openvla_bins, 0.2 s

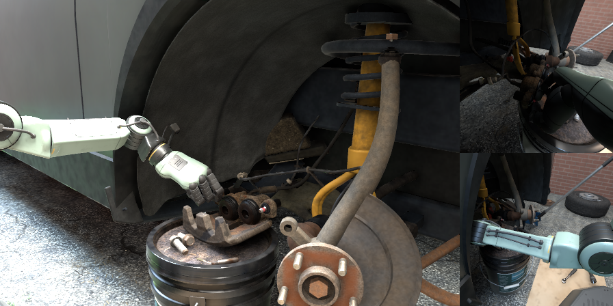R -48 125 1198, 43 79 45, 66 7 -75, 0, tips 23 44 128, 25 69 130, 8 54 76, -13 52 67. Camera 833, 1 -97 -25

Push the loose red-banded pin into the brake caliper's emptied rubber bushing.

122 128 122 131 125 134 3 128 126 128 127 131 128 128 128 128 128 128 128
